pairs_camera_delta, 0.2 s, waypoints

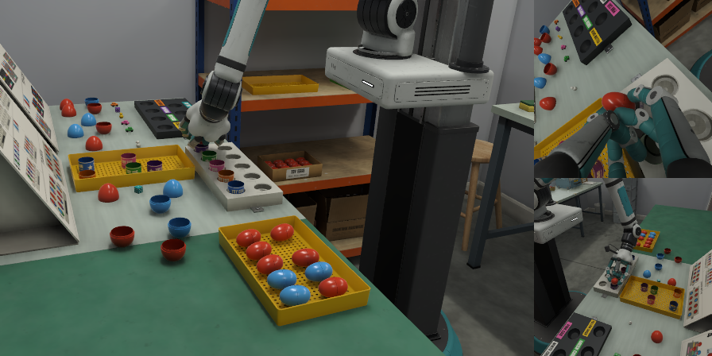R -164 -101 1400, -28 32 91, 19 94 -27, 20, tips 0 29 98, 22 -6 148, 5 -12 115, -6 -11 115, -23 -7 149. Camera 527, 5 -92 -39

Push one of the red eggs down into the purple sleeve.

position x=-2 y=+5 z=+4 rotation rx=+0.0 ry=-0.1 rz=+0.1 grip=+2 thumb thumb_x=+0 thumb_y=-1 thumb_z=+2 index index_x=-18 index_y=+1 index_z=-9 middle middle_x=-13 middle_y=-1 middle_z=-13 ring ring_x=+13 ring_y=-2 ring_z=-12 little little_x=+18 little_y=+2 little_z=-9
